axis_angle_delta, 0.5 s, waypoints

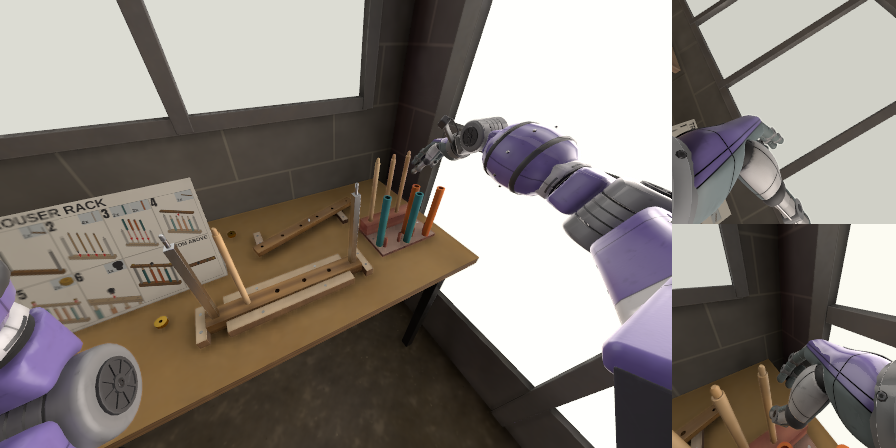R 634 -557 243, 45 35 -82, 66 -75 4, 34, tips 15 22 124, 24 71 125, 7 71 125, -10 40 66. L 563 156 589, 75 -65 9, -65 -76 0, 96, tips 15 12 123, 21 -106 124, 4 -106 125, -13 -107 122. Base. Head -27 40. Camera 164 -38 558, 68 -34 -65, -45 -89 0

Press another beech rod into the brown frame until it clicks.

right position: 0.0 -0.2 -3.0; rotation: -0.30 0.93 -0.22 5.4; gripper: 3.4; thumb: 0.0 0.0 0.0; index: 0.0 0.0 0.0; ring: 0.0 0.0 -0.1
left position: 0.0 0.0 0.0
base: 0.0 0.0 0.0
